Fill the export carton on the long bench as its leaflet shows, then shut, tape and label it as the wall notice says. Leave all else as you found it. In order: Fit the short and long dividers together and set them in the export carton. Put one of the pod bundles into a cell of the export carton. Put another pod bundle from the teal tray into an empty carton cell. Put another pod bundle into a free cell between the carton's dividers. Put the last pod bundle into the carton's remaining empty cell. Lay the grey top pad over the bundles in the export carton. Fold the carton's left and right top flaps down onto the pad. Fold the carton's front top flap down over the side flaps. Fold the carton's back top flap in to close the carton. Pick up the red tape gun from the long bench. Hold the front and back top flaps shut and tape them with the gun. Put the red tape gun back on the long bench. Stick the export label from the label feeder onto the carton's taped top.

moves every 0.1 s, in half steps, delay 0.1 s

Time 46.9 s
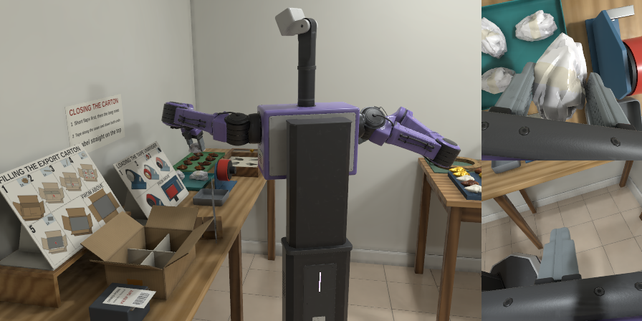C515 R634612729421555528534500594000e687601632 L448624769518593533579506439060e437564667

L565454469478558514500
L561454470481556511500
L549460475482546507500
L539470481487536506500
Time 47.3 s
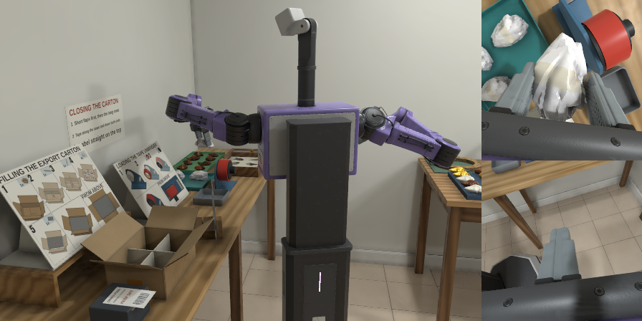C515 R634612729421555528534500594000e687601632 L458617764519597516556503417060e441558671

L524482488490522503500
hold
hold
hold
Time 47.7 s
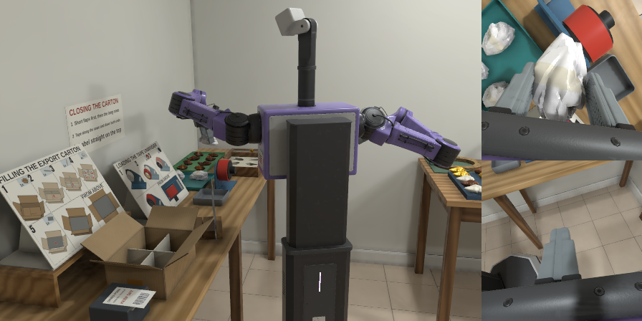C515 R634612729421555528534501594000e687601632 L461615762519598510548500412060e443556673

hold
B498500503
B493500510
B486500522
L498498494 B478499536
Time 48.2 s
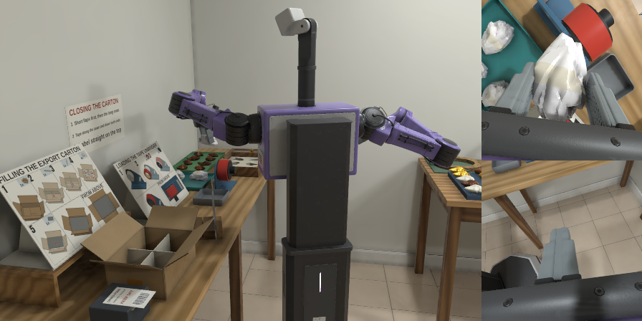C515 R632612729421555527533501594000e687601633 L459615760519598510549499413060e442556668

R498496494 B471499549
R496496495 B465498559
L498498494 B459497566
R499500498 B454497574
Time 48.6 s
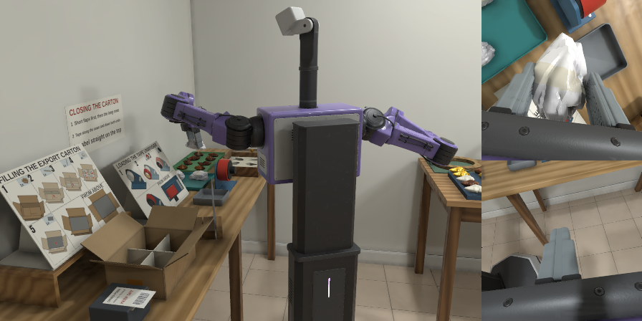C515 R616612725417555514517501599000e686601639 L440615727517598513563499422060e438556636

L499498496 B450496578
R500498497 B448496582
B447495585
B447495584
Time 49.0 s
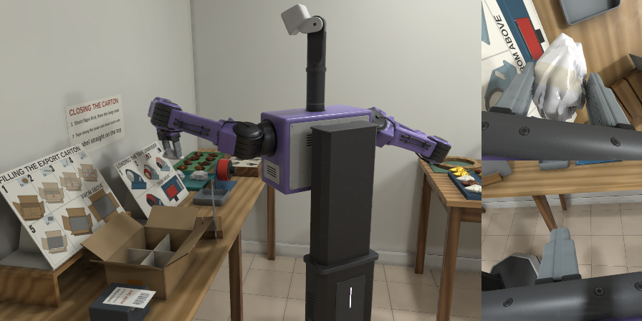C515 R598612715416555497497501600000e683601646 L424615682514598516577500436060e442556587

B448496582
B450496576
B453496572
B457497567
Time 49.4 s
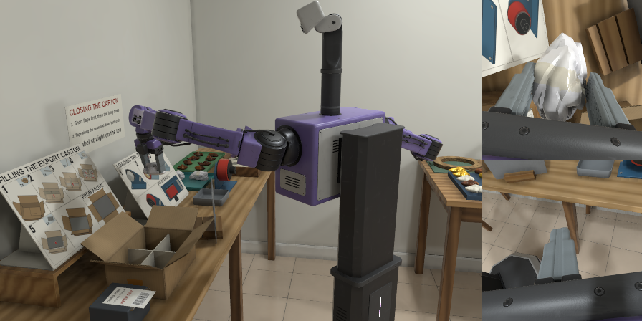C515 R579611701419555478474500597000e678601653 L418615628510598519589500455060e457556540

R501502502 L500500503 B463497556
B469498546
B476498536
R501502504 L501502507 B484499524
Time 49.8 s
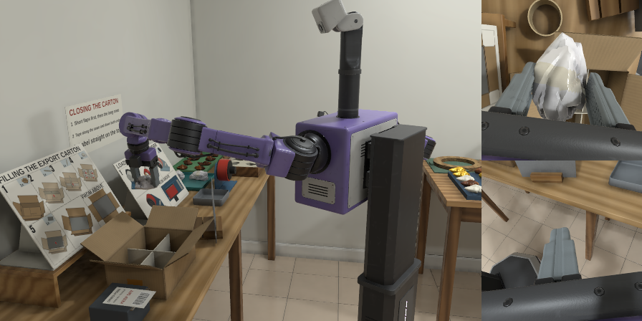C515 R568611687424555465459500591000e674601656 L422615589507598521596500471060e472556513

B492499513
R501502504 L499502508
hold
hold
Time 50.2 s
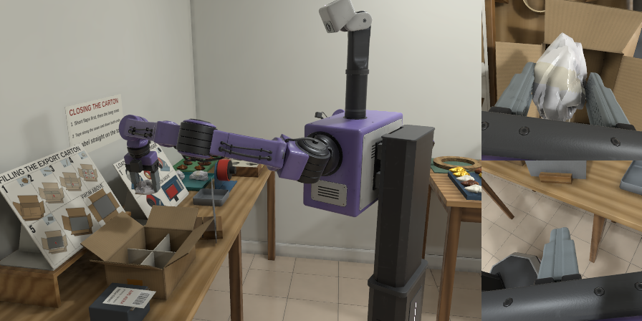C515 R568612686425555464457501590000e674601656 L423615585506598521596500473060e474556510

hold
hold
L500498497
hold
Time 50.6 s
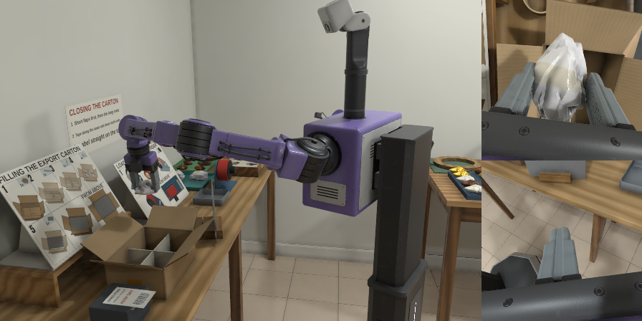C515 R567612686425555463457500590000e674601657 L423615585506598521596500473060e474556510

hold
hold
hold
L501518492500498500500 B500500500
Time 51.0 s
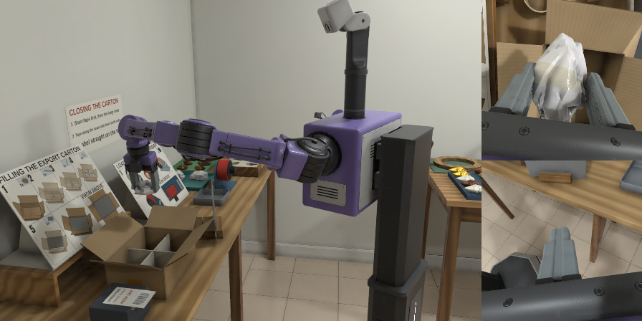C515 R567612686425555463456501590000e674601657 L423615585506598521596500473060e474556510

L501538486
L501570473500496500500
L502590465500494500500
L502604462501492502500
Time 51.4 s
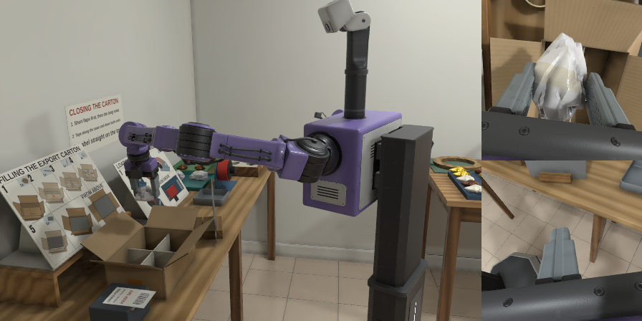C515 R567612686425555463456501590000e674601657 L423625581506598521597500476060e474560507

L503606466
L502602477500496500500
L501596489500498500500
L500586497
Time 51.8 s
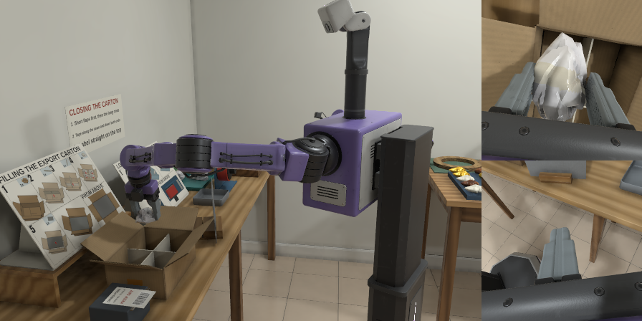C515 R567612686425555463456500590000e674601657 L423642577505598521598500478060e473566504

L500572500
L500546500
hold
hold
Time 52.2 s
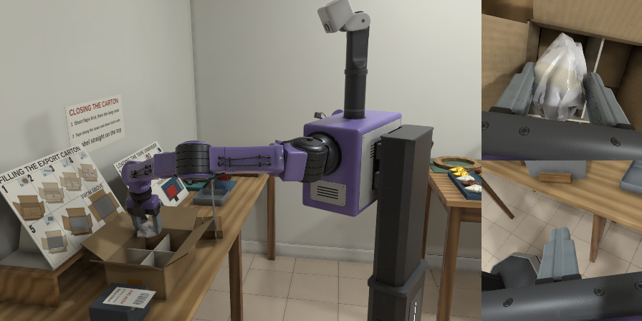C515 R567612686425555463456501590000e674601657 L423649577505598521598500478060e473569505

hold
L500500500
hold
L502508499
L506522498
L515530496
